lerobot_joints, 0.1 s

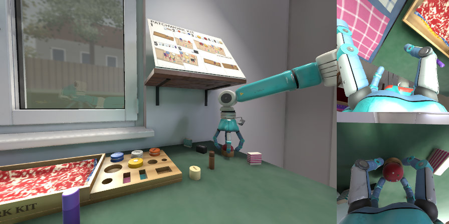R joints 43 99 -50 99 -82 75 73, 394 -551 815, 0 -1 -100, -51 86 -1, 56, tips 0 -35 123, 35 0 123, 0 35 123, -35 0 123. L joints 88 67 -58 108 -77 102 35, 441 250 969, 0 1 -100, 88 -47 0, 67, tips 0 40 124, 96 0 109, 0 -40 123, -96 0 109. Torso joints 328. Base. Head -36 2. Camera 152 -53 987, 81 -59 -4, -59 -81 0
{"right_j1.pos": 42.7, "right_j2.pos": 98.8, "right_j3.pos": -50.3, "right_j4.pos": 98.8, "right_j5.pos": -82.0, "right_j6.pos": 75.3, "right_j7.pos": 72.9, "right_grip.pos": 45, "right_thumb_x.pos": 0.0, "right_thumb_y.pos": -34.5, "right_thumb_z.pos": 123.0, "right_index_x.pos": 34.6, "right_index_y.pos": 0.0, "right_index_z.pos": 123.0, "right_middle_x.pos": 0.0, "right_middle_y.pos": 35.3, "right_middle_z.pos": 123.0, "right_ring_x.pos": -34.8, "right_ring_y.pos": 0.0, "right_ring_z.pos": 123.2, "left_j1.pos": 88.2, "left_j2.pos": 66.7, "left_j3.pos": -58.4, "left_j4.pos": 108.0, "left_j5.pos": -77.0, "left_j6.pos": 102.0, "left_j7.pos": 34.8, "left_grip.pos": 53, "left_thumb_x.pos": 0.0, "left_thumb_y.pos": 39.9, "left_thumb_z.pos": 123.5, "left_index_x.pos": 95.9, "left_index_y.pos": 0.0, "left_index_z.pos": 108.8, "left_middle_x.pos": 0.0, "left_middle_y.pos": -40.0, "left_middle_z.pos": 123.3, "left_ring_x.pos": -96.3, "left_ring_y.pos": 0.0, "left_ring_z.pos": 108.6, "t1.pos": 328.3, "forward.pos": 0.0, "left.pos": 0.0, "turn_left.pos": 0.0, "pan.pos": -35.9, "tilt.pos": 2.0}

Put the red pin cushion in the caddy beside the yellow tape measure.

{"right_j1.pos": 42.7, "right_j2.pos": 98.8, "right_j3.pos": -50.3, "right_j4.pos": 98.8, "right_j5.pos": -82.0, "right_j6.pos": 75.3, "right_j7.pos": 72.9, "right_grip.pos": 37, "right_thumb_x.pos": 0.0, "right_thumb_y.pos": -29.4, "right_thumb_z.pos": 123.0, "right_index_x.pos": 29.5, "right_index_y.pos": 0.0, "right_index_z.pos": 123.0, "right_middle_x.pos": 0.0, "right_middle_y.pos": 30.2, "right_middle_z.pos": 123.0, "right_ring_x.pos": -29.7, "right_ring_y.pos": 0.0, "right_ring_z.pos": 123.2, "left_j1.pos": 88.2, "left_j2.pos": 66.7, "left_j3.pos": -58.4, "left_j4.pos": 108.0, "left_j5.pos": -77.0, "left_j6.pos": 102.0, "left_j7.pos": 34.8, "left_grip.pos": 53, "left_thumb_x.pos": 0.0, "left_thumb_y.pos": 40.0, "left_thumb_z.pos": 123.5, "left_index_x.pos": 96.1, "left_index_y.pos": 0.0, "left_index_z.pos": 108.6, "left_middle_x.pos": 0.0, "left_middle_y.pos": -40.1, "left_middle_z.pos": 123.2, "left_ring_x.pos": -95.8, "left_ring_y.pos": 0.0, "left_ring_z.pos": 108.4, "t1.pos": 328.3, "forward.pos": 0.0, "left.pos": 0.0, "turn_left.pos": 0.0, "pan.pos": -35.9, "tilt.pos": 2.0}
